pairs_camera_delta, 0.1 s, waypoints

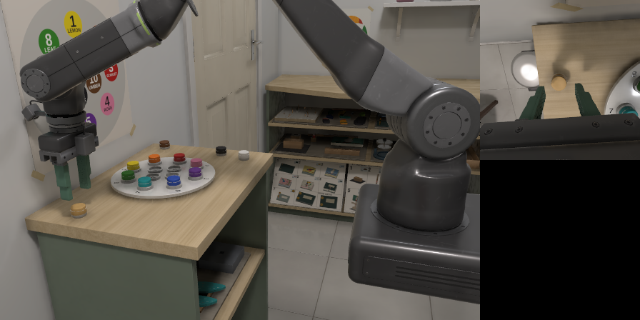R -323 55 823, -2 94 35, 30 -33 90, 46. Base. Camera 383, -3 -94 -34

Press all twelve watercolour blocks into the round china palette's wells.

position x=+1 y=+22 z=+5 grip=-7 | base forward=+0 left=+0 turn_left=+0.0
